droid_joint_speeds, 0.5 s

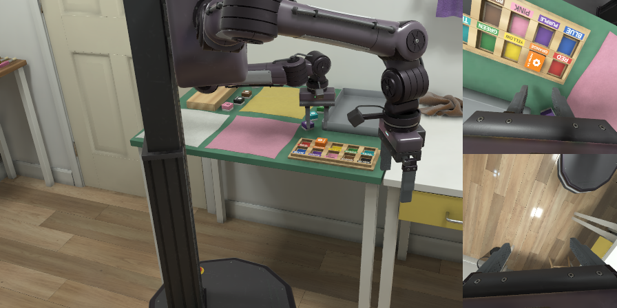R joints -10 111 -4 106 -70 16 110, 386 -478 265, 0 0 -100, 0 100 0, 110. L joints -12 10 -17 113 34 -100 63, 371 194 66, 0 0 -100, -98 21 0, 44. Torso joints 792. Base. Camera 32 -1375 862, 3 87 -49, 99 -7 -7

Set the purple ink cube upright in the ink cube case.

[0.00, 0.00, 0.00, 0.00, 0.00, 0.00, 0.00, 0.00, -0.07, -0.04, 0.34, 0.02, 0.21, -0.02, 0.12, 0.58, 0.000, 0.000, 0.000, 0.000]
